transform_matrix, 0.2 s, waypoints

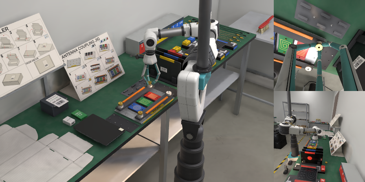R 401 -418 53, -1 0 -100, -37 -93 0, 21, tips 0 -18 198, 14 8 199, -14 9 199. Base. Camera -358 1534 1368, 33 -77 -55, -92 -40 0
matrix: 0.928 -0.374 -0.007 0.401 -0.373 -0.928 0.002 -0.418 -0.007 0.000 -1.000 0.053; gripper: 0.021; thumb: 0.000 -0.018 0.198; index: 0.014 0.008 0.199; middle: -0.014 0.009 0.199
base: 0.000 0.000 0.000

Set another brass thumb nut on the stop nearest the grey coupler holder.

matrix: 0.135 -0.991 -0.004 0.402 -0.991 -0.135 0.001 -0.418 -0.001 0.003 -1.000 0.054; gripper: 0.007; thumb: 0.000 -0.010 0.196; index: 0.004 0.000 0.195; middle: -0.003 -0.001 0.195
base: 0.000 0.001 0.001
